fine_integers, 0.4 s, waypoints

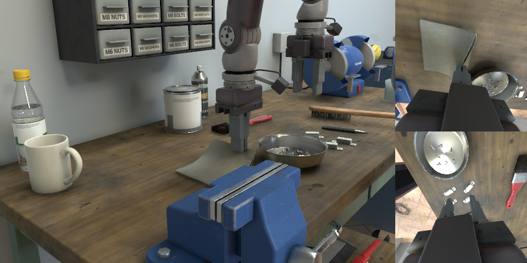R 378 -63 145, 0 -1 -100, 100 -5 0, 40. L 417 153 55, 0 0 -100, -5 -100 0, 2. Camera -42 782 319, 65 -71 -29, -74 -67 -2
37800,-6255,14455,22713,21677,-116,4034,41682,15315,5502,-31399,709,63,241

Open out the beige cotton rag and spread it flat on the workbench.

37780,-6208,14461,22711,21675,-127,4034,42107,25074,11315,-32998,718,133,0
